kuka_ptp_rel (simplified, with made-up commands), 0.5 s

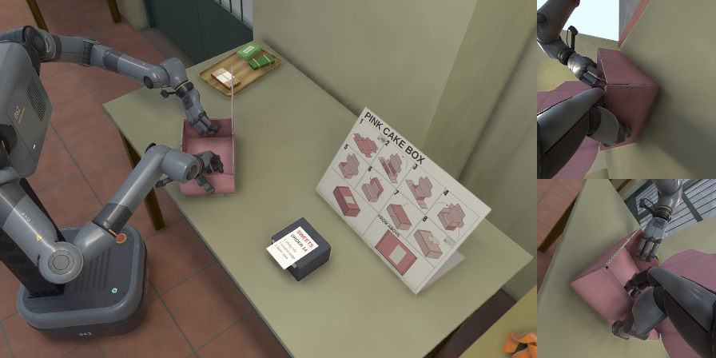R joints 33 46 -38 112 65 -60 -42, 574 -80 49, 37 -1 -93, 5 100 1, 58, tips 17 13 124, 27 88 125, 6 89 125, -15 72 121. L joints 16 52 -28 118 62 -46 -66, 583 152 40, 67 -3 -74, 5 100 0, 4, tips 14 -45 122, 25 -65 123, 6 -66 123, -14 -66 120. Torso joints 579. Base. Camera 655 -960 1107, 7 63 -77, 99 -10 0

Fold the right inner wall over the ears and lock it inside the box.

R: PTP_REL {A1 -2.51, A2 1.18, A3 -1.35, A4 3.14, A5 -8.33, A6 2.64, A7 1.49}
R: GRIP(51.7)
R: SET_thumb({thumb_x 0.2, thumb_y 5.5, thumb_z -0.4})
R: SET_ring({ring_x 0.5, ring_y -0.6, ring_z -0.2})
L: PTP_REL {A1 -0.04, A2 0.01, A3 0.02, A4 0.07, A5 -0.05, A6 -0.01, A7 0.04}
L: GRIP(0.0)
